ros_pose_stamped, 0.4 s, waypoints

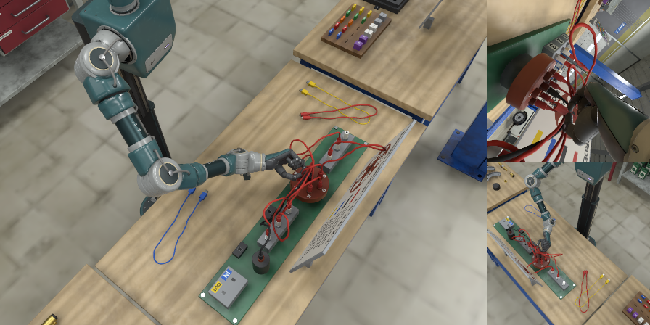R 609 25 960, 98 -14 -11, 14 99 -1, 0, tips 16 37 106, 19 53 108, 6 45 62, -10 43 55, -22 42 51. Base. Camera 836 -660 2181, -30 44 -85, 87 49 -5
pose: {position: {x: 0.6091, y: 0.0252, z: 0.9597}, orientation: {x: 0.048, y: 0.744, z: -0.053, w: 0.664}}
gripper: {position: 0.0000}
thumb: {thumb_x: 0.0158, thumb_y: 0.0369, thumb_z: 0.1063}
index: {index_x: 0.0188, index_y: 0.0534, index_z: 0.1083}
middle: {middle_x: 0.0062, middle_y: 0.0453, middle_z: 0.0618}
ring: {ring_x: -0.0101, ring_y: 0.0432, ring_z: 0.0554}
little: {little_x: -0.0219, little_y: 0.0417, little_z: 0.0506}
base: {forward: 0.0000, left: 0.0000, turn_left: 0.000}

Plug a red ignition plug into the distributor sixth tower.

pose: {position: {x: 0.6091, y: 0.0252, z: 0.9557}, orientation: {x: 0.052, y: 0.745, z: -0.049, w: 0.664}}
thumb: {thumb_x: 0.0179, thumb_y: 0.0460, thumb_z: 0.1022}
index: {index_x: 0.0204, index_y: 0.0444, index_z: 0.1032}
middle: {middle_x: 0.0062, middle_y: 0.0453, middle_z: 0.0628}
ring: {ring_x: -0.0107, ring_y: 0.0437, ring_z: 0.0554}
little: {little_x: -0.0214, little_y: 0.0413, little_z: 0.0507}
base: {forward: -0.0001, left: -0.0006, turn_left: 0.000}
